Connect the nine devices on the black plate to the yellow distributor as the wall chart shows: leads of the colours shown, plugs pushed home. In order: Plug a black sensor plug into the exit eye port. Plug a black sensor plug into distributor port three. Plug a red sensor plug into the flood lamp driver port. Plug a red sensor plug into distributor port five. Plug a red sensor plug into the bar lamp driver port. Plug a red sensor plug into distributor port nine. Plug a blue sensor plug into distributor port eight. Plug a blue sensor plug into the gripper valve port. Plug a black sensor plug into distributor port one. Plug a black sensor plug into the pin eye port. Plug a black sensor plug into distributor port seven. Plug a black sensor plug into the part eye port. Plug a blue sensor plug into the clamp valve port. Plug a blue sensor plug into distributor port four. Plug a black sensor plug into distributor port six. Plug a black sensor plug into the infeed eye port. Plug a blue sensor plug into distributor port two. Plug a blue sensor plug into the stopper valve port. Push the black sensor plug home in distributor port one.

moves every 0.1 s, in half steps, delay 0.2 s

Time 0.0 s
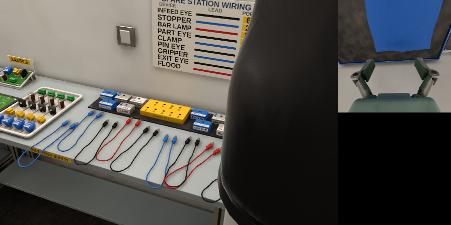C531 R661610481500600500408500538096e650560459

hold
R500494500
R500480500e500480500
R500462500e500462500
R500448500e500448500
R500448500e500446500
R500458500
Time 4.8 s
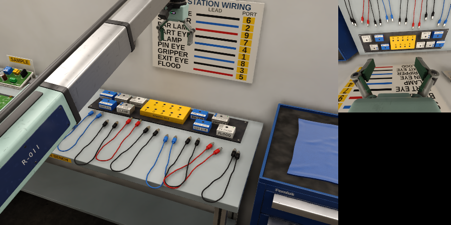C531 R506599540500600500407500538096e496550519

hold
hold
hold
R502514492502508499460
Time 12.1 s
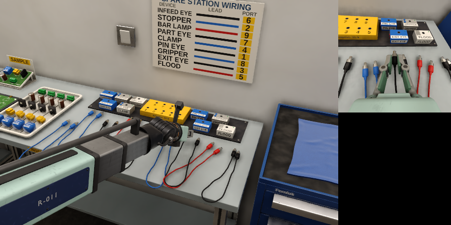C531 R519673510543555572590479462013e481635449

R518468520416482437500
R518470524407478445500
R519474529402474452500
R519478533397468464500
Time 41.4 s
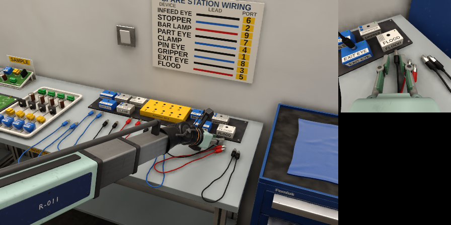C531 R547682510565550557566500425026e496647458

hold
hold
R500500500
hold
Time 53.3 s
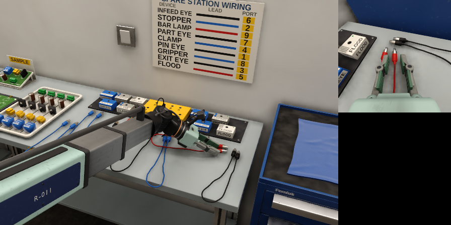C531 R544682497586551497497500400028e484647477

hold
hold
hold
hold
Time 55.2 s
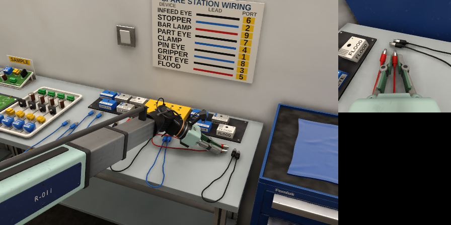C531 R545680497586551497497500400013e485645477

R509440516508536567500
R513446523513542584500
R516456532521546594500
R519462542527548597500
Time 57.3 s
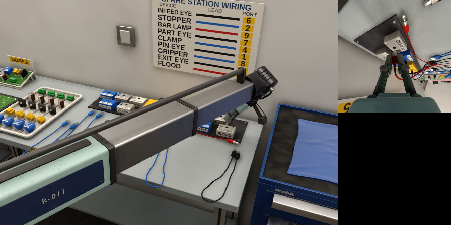C531 R559666524468586539426503433013e560616484

R502512503
R502518503
R501520502
R500522500
R500524500
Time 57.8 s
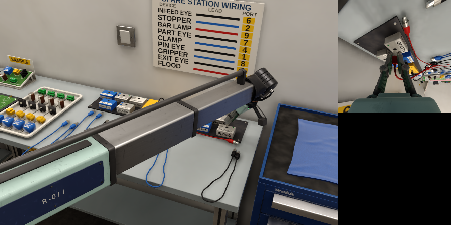C531 R560668524468586539426503433013e560618485

R500526500
R500530500
R500528500
R501528502
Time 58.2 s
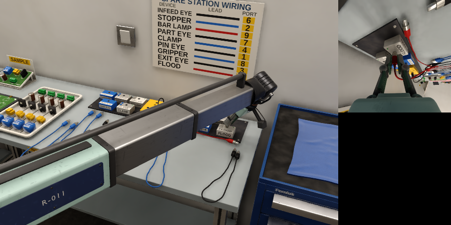C531 R560670524468586540426503433013e560620484

R501524502
R501518502
R501512502
R500504500
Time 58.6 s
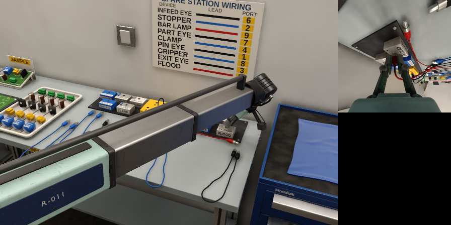C531 R560671524468586540426503433013e560621484

R500498500
R500496500
hold
hold
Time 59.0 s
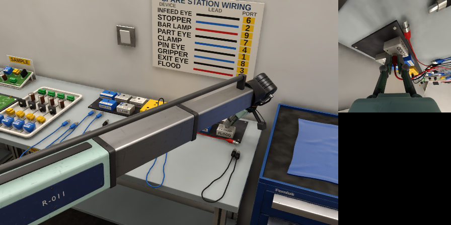C531 R560671524468586539426503433013e560621484

R500502500
R500506500
R500508500
hold
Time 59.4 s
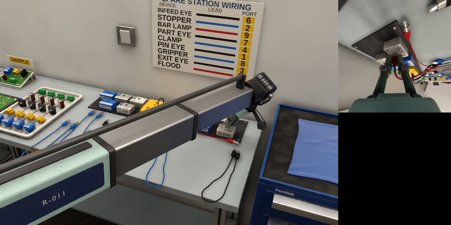C531 R560671524468586539426503433013e560621485

hold
R500508500499500498510
hold
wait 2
R500500500
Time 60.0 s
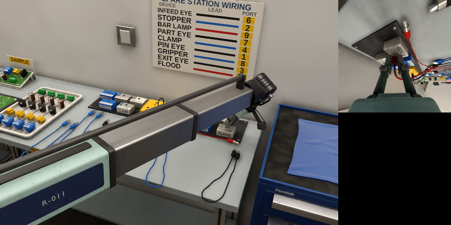C531 R560672524468587539426503433022e560622484

hold
hold
hold
R502484496
R505464493
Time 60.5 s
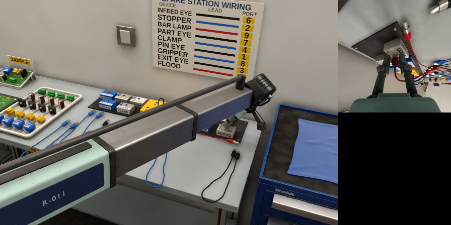C531 R560672524469587539426503433023e560621485

R511434487
R516408479497498499500
R520392475485492490500
R521388468470484476500
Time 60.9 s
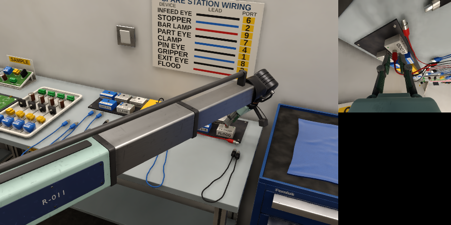C531 R561664522469587539426503433023e561614483

R515402457457476460500
R509428447450472448500
R503484448446470441500
R500538456447468436500
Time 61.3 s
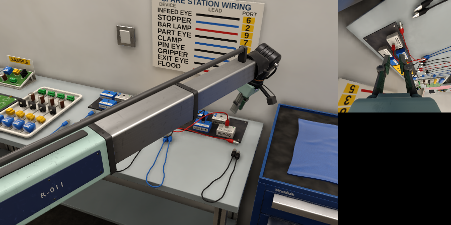C531 R564648516482597518434502425023e557595488

R502576471452468435500
R504588482458470439500
R504584491468476452500
R502574496480484465500
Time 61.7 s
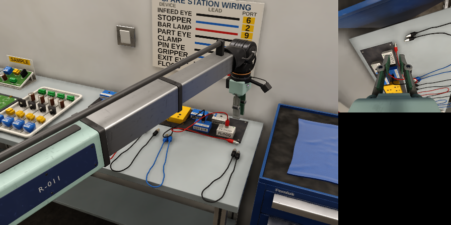C531 R564656510515599491448500415023e540601496

R500558500
R499540498495496491500
R500522500
hold
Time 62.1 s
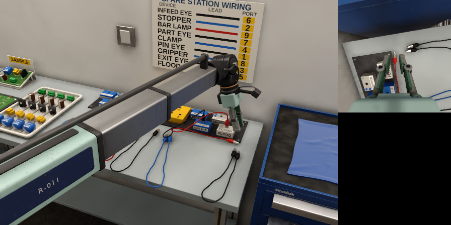C531 R564666510530594485454500411023e532612499

hold
hold
hold
R500512500
R500522500
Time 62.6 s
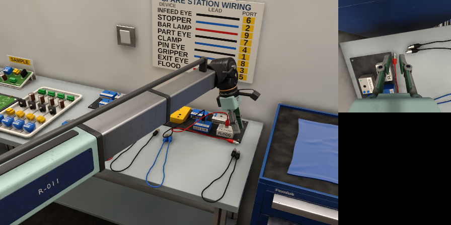C531 R564667510530594484454500411023e532613499

R500536500
R500544500
R502548499
R502548499
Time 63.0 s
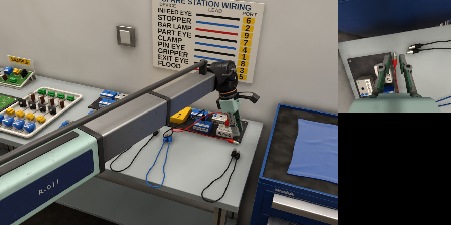C531 R564672510530594484454500411023e532617499

R500540500
R500532500
hold
R500508500
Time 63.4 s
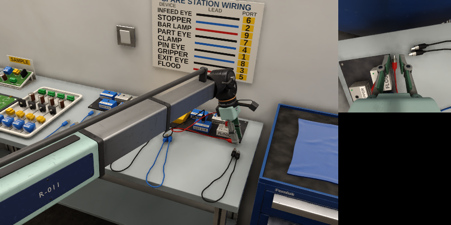C531 R564679510530594484454500411023e532624499

hold
hold
R500500500499500498476
hold
hold
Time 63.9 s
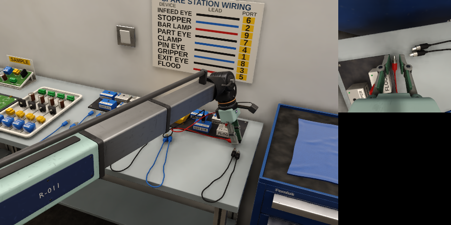C531 R564680510530594484454500411023e532624499

hold
hold
hold
hold
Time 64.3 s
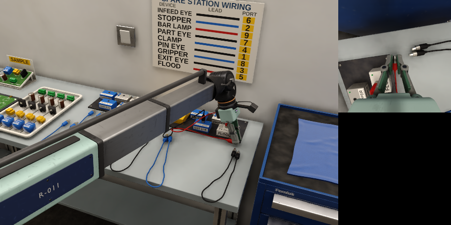C531 R564679510531594484454500411000e532624499

R500510500501500502513
hold
hold
hold
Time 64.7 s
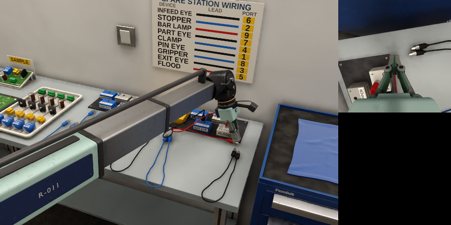C531 R564679510531594484454500411000e532624499

hold
hold
hold
hold
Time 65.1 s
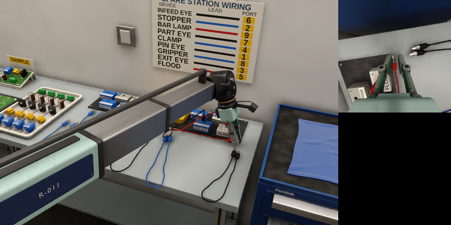C531 R564679510530594484454500411018e532624499

R500502500500500500507
R500494500
R502490499
R502484499
R500486500
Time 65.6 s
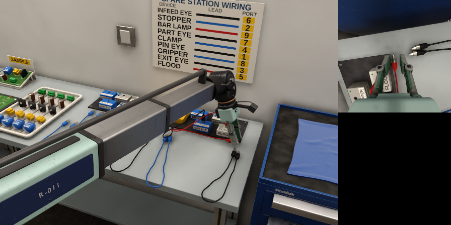C531 R564679510530594485454500411026e532623499

R500494500
hold
hold
R498504497
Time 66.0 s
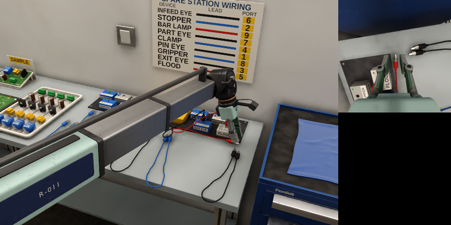C531 R564677510530594485454500411026e532622499

R498508492
R497514490
R498516492
R494514494498496497500
R493510495495490491500
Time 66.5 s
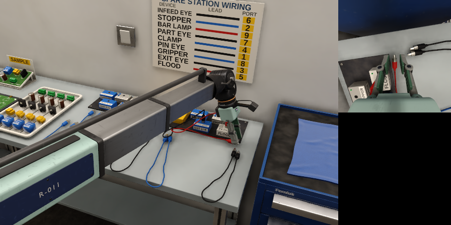C531 R564678509530594485454500411026e532623498

R484504495490482478500
R476502498484472463500
R469502497482464448500
R468504495482460439500
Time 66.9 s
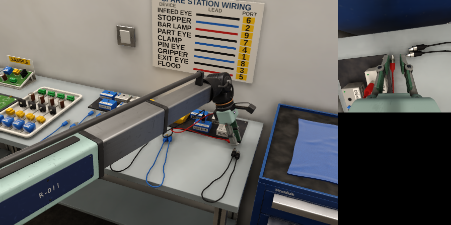C531 R563680508538591484459500409026e524626497

R473506492484458435500
R479508491487458436500
R483508491491462443500
R487508494493468451500
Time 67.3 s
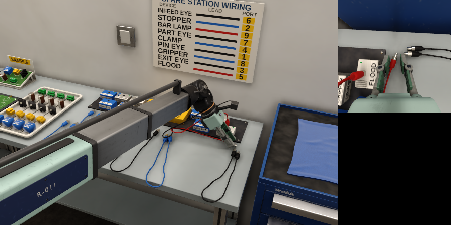C531 R558681507567573486480501402026e505637493

R493506495496476465500
R496504498499484478500
hold
hold
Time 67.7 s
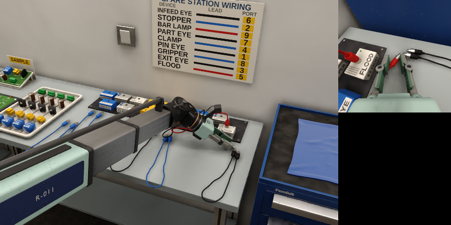C531 R556682506585553497497500400026e495647486

hold
hold
R500500500501508502500
R498500501500520504500
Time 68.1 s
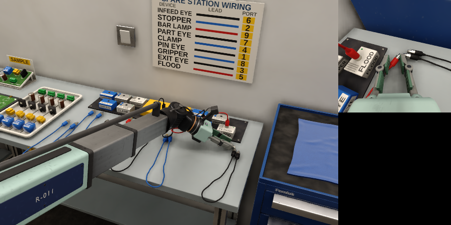C531 R556682506587550499499500400026e495648485

R498500504500536509500
R498500505502550512500
R498500505503560514500
R498500504503562514500
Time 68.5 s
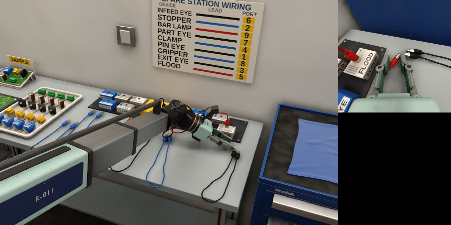C531 R556682506585552490488500401026e496646492

R498498504502554512500
R498498501503542510500
R500500500501528506500
R500500500
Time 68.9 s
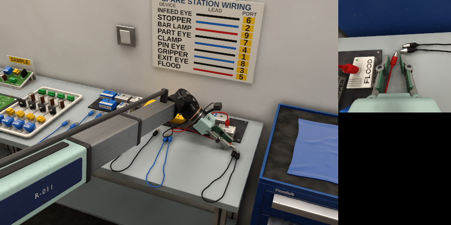C531 R556682507573559466457500410026e503644506

hold
hold
hold
R500500500500500500474
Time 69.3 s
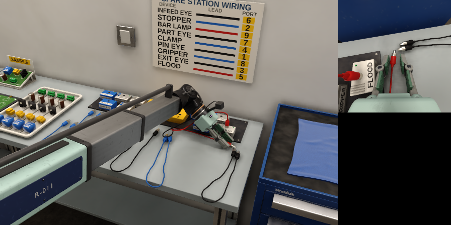C531 R555682507569560459449500414026e504643508

hold
hold
hold
hold
hold
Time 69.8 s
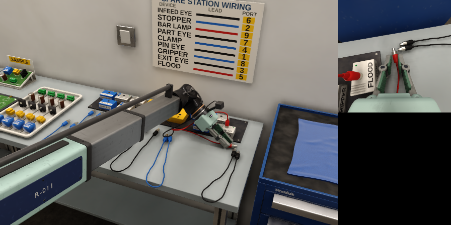C531 R555682507569560459449500414014e504643508

hold
hold
hold
hold
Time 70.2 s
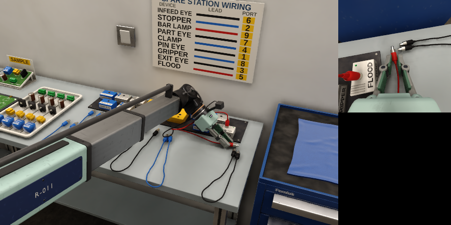C531 R556682507569560459449500414014e504643508

hold
hold
R497482502
R493460504501500502500
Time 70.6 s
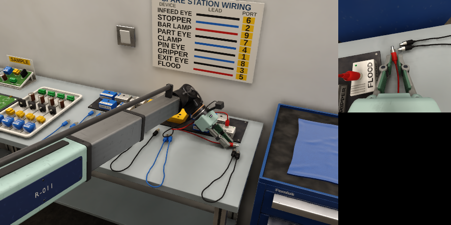C531 R556682507569560459449500414014e504643508

R487428505506504506500
R481402506510508513500
R473384509522520527500
R465376508534530540500
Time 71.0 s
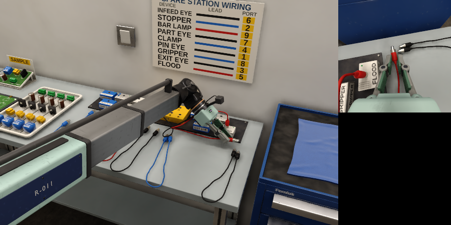C531 R554673508566563460448501415014e504634509

R455380505546538552500
R438388501551542558500
R415410493556544558500
R397432489558544557500
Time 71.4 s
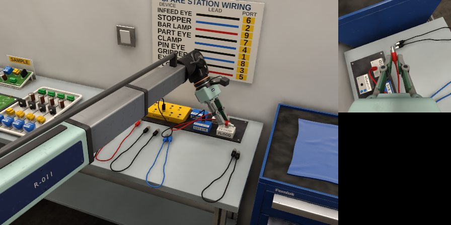C531 R547654509542584466433503426014e511606506

R385456503560544553500
R384474527562546552500
R398486563565546550500
R417494593567546549500
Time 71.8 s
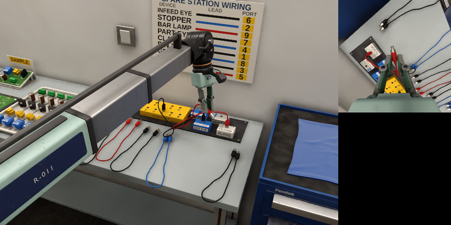C531 R531645509509599490416503445014e512591493

R437496616568546547500
R450500627570546546500
R460514628572546542500
R466532623572546537500
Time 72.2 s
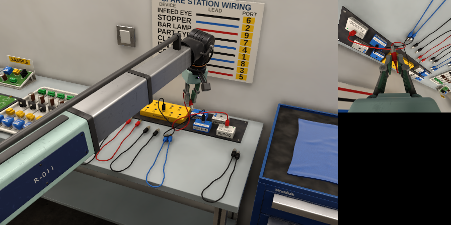C531 R519644525487595527406496467014e513592489

R474560604563540531500
R481584580551532524500
R487592551534522515500
R494588526
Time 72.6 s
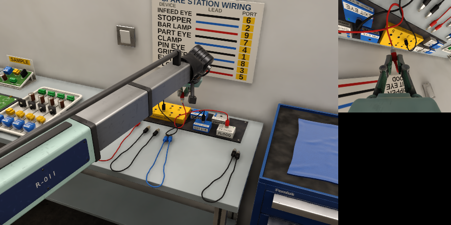C531 R514651542480577561402487485014e511608487

R497568511
R500546504
R501526502
R500512500
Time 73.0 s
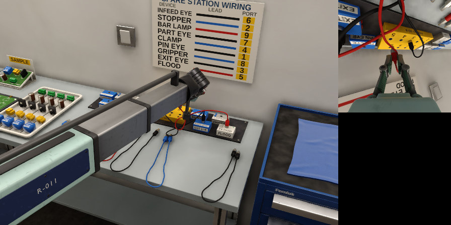C531 R513663546481571568402484489014e510621486

hold
hold
hold
R502506499
R502514499
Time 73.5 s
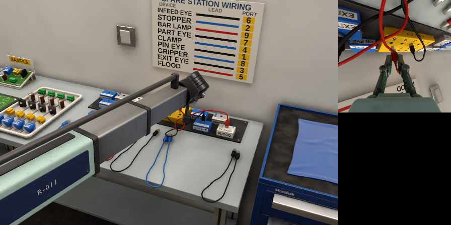C531 R513665546481571568402484489014e510622486

R502520499
R502522499
R502524499
R500524500
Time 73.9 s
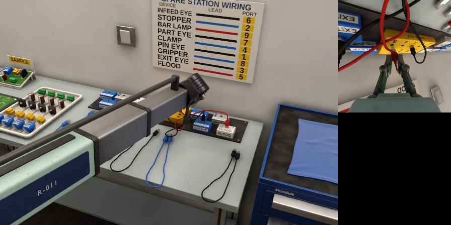C531 R514667546481571568402484489014e510624486

R500526500
R500530500
R498528501
R498526501
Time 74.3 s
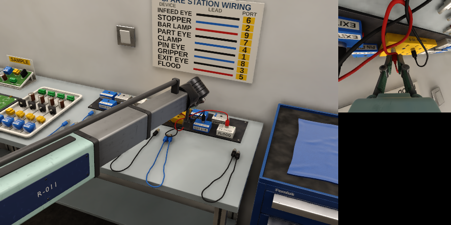C531 R514669545482570569402485490014e510627486

R498520501
R498518501
R498512501
R498506501
R498502501
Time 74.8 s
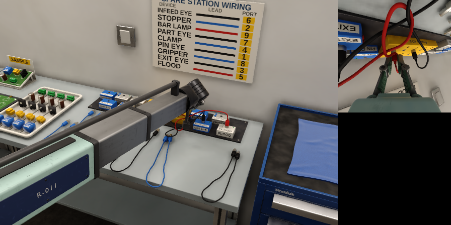C531 R514670545482570569402485490013e510628486

R498498501
hold
hold
R497504499
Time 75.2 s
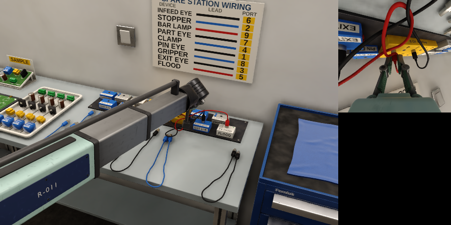C531 R514670546482571568402485490013e510627486

R499508498
R499510498
hold
hold
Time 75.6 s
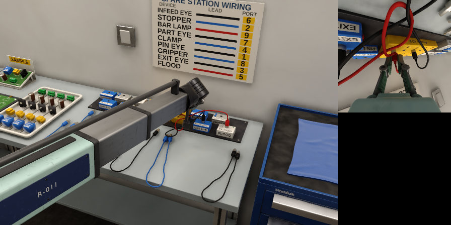C531 R514670546482570569402485490013e510627486

R498510501498500501514
hold
hold
hold
R500500500
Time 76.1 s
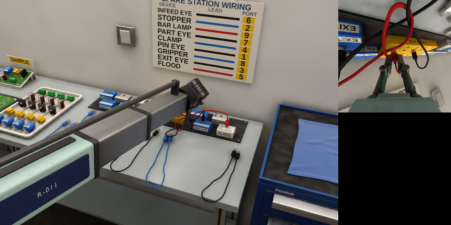C531 R514671545482571568402485490027e510628486

hold
hold
hold
R502482495
R503460489
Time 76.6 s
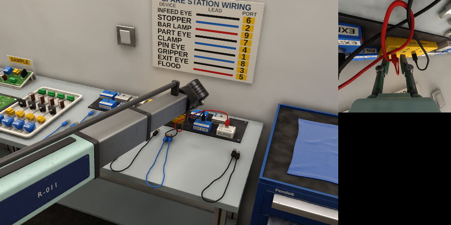C531 R514671546482571568402484490028e510628486

R505426481
R506402474500496496500
R498390471507484480500
R486390471516468459500
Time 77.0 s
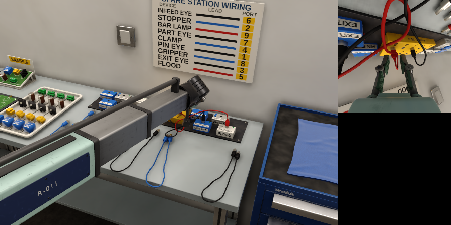C531 R514664544482571568402485490028e511620484

R466410476522454437500
R450436480526444423500
R438462487525440415500
R431480491523440411500
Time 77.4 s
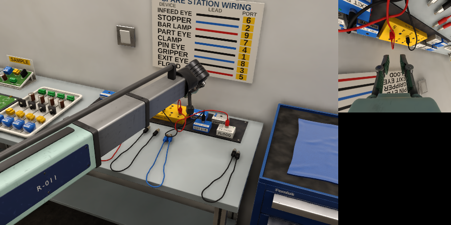C531 R511648539486569571404509472028e504608478

R426492496519440409500
R426498496517442405500
R426502496515444404500
R426504496512444404500
